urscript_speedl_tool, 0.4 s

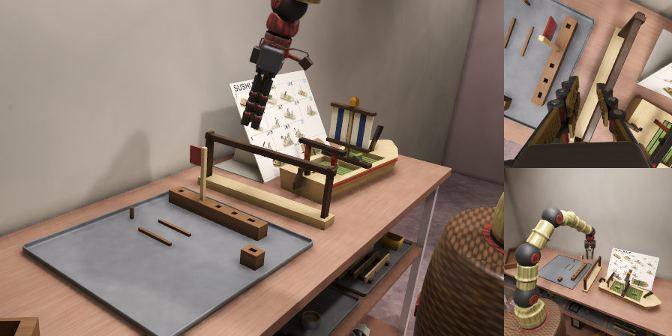R 28 322 1209, -22 98 5, 18 -1 98, 27. Camera 562, 3 35 94, 100 -8 0

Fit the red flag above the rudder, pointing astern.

speedl(in_tool([0.102, -0.096, 0.008, -0.18, 0.14, 0.71]), a=5)
rq_move(204)
